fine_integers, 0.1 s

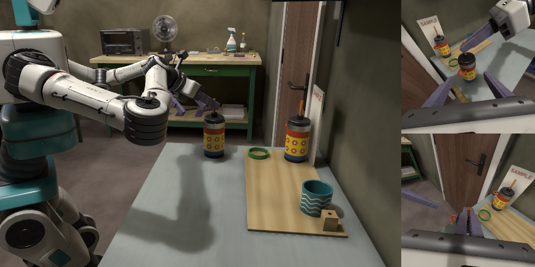R 581 -179 191, 82 10 -56, 12 -99 0, 7. L 550 -71 153, 23 -80 -56, -96 -27 0, 95. Camera 75 -1028 489, 43 82 -38, 88 -47 -1
58083,-17913,19050,-27221,-1640,-14431,683,55004,-7148,15336,18875,-14279,10011,9491

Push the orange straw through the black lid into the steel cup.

58082,-17902,19062,-27220,-1649,-14454,2983,55005,-7142,15323,18875,-14278,10010,9491
